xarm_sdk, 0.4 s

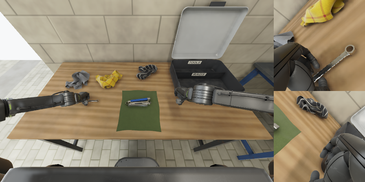R 446 -229 123, 1 0 -100, 100 8 1, 18, tips 14 18 90, 14 60 91, 5 37 62, -9 33 56, -18 32 50. L 510 348 -1, 0 0 -100, -100 -3 0, 12, tips 14 -22 90, 14 -57 92, 5 -37 62, -8 -34 55, -18 -33 50. Base. Head 0 52. Camera 128 0 608, 61 0 -79, 0 -100 0
right.set_servo_cartesian([446.2, -229.0, 123.4, 179.7, 0.0, 94.4])
right.set_gripper_position(186)
right.move_thumb(14.1, 18.5, 90.4)
right.move_index(14.3, 60.4, 91.3)
right.move_middle(5.1, 37.0, 62.1)
right.move_ring(-8.6, 33.4, 55.7)
right.move_little(-18.2, 32.4, 49.8)
left.set_servo_cartesian([509.9, 347.6, -0.7, -179.8, 0.1, -88.1])
left.set_gripper_position(125)
left.move_thumb(14.3, -22.3, 90.3)
left.move_index(14.3, -56.8, 92.0)
left.move_middle(5.5, -36.7, 62.3)
left.move_ring(-8.1, -33.7, 55.1)
left.move_little(-17.9, -32.8, 50.2)
base.move(0.0, 0.0, 0.0)
head.move(0.0, 52.0)

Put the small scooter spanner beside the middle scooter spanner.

right.set_servo_cartesian([446.1, -229.0, 123.4, 179.7, 0.0, 94.4])
right.set_gripper_position(188)
right.move_thumb(14.1, 18.3, 90.5)
right.move_index(14.3, 59.7, 91.2)
right.move_middle(5.1, 37.0, 62.2)
right.move_ring(-8.7, 34.1, 54.9)
right.move_little(-17.7, 32.4, 49.2)
left.set_servo_cartesian([510.4, 347.3, -3.8, -179.8, 0.1, -88.1])
left.set_gripper_position(120)
left.move_thumb(13.9, -21.6, 90.6)
left.move_index(14.3, -56.4, 91.9)
left.move_middle(5.5, -36.7, 62.4)
left.move_ring(-8.2, -33.6, 55.1)
left.move_little(-17.7, -32.9, 50.3)
